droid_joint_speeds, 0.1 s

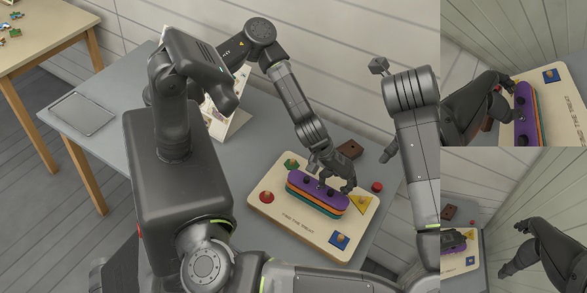R joints 115 34 -73 103 -99 101 -114, 456 -113 459, 0 0 -100, 100 0 0, 96, tips 15 -12 123, 21 106 124, 4 106 125, -13 107 122, -28 104 102. L joints 99 31 -115 113 51 -48 69, 448 29 134, -1 -1 -100, -84 54 0, 40, tips 15 -19 124, 23 -75 125, 7 -75 125, -10 -40 66, -21 -39 59. Torso joints 328. Base. Camera -47 -445 1010, 19 62 -76, 96 -28 1

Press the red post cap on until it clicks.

[-0.01, 0.00, 0.00, -0.01, -0.01, -0.01, -0.01, 0.00, 0.000, 0.000, 0.000, 0.000, 0.000, 0.000, 0.000, 0.000, 0.000, 0.000, 0.000, 0.000, 0.000, 0.000, 0.000, 0.03, -0.16, 0.02, -0.59, 0.31, 0.06, -0.13, 0.54, 0.000, 0.000, 0.000, 0.000, 0.000, 0.000, 0.000, 0.000, 0.000, 0.000, 0.000, 0.000, 0.000, 0.000, 0.000, 0.001, 0.000, 0.000, 0.00]
